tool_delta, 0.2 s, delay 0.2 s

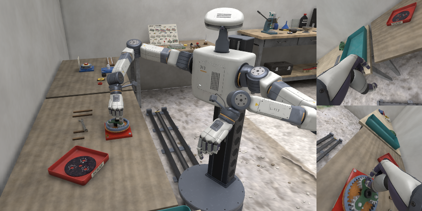R -207 620 1111, -1 100 0, 13 0 -99, 0, tips 14 40 124, 17 52 125, 7 44 69, -10 41 61, -21 40 55. L 181 542 715, 0 100 0, 84 0 54, 32, tips 15 -14 124, 15 -79 126, 6 -43 74, -9 -40 66, -21 -39 60. Base. Camera 705, 0 44 90, 100 1 0

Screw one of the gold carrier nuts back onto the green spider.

R500499506500501504500t501498500i500503501m500500502r500500501l500500501 L500498501500500500501t500501500i500500500m500500500r500500500l500500500 B500500500
